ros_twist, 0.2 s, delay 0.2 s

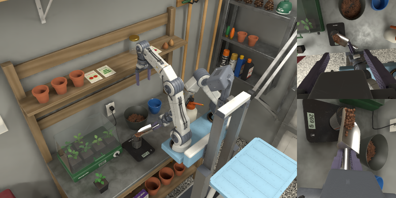R 542 171 201, 54 26 -80, 84 -13 52, 17. L 635 185 567, 0 0 -100, 0 -100 0, 80. Camera -365 992 1521, 58 -49 -65, -65 -76 0

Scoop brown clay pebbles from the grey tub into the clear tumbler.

right_twist: {linear: {x: -0.004, y: 0.019, z: 0.020}, angular: {x: -0.11, y: 0.26, z: -0.09}}
right_gripper: {position: 0.000}
left_twist: {linear: {x: 0.000, y: 0.000, z: 0.000}, angular: {x: 0.00, y: 0.00, z: 0.00}}
left_gripper: {position: 0.080}
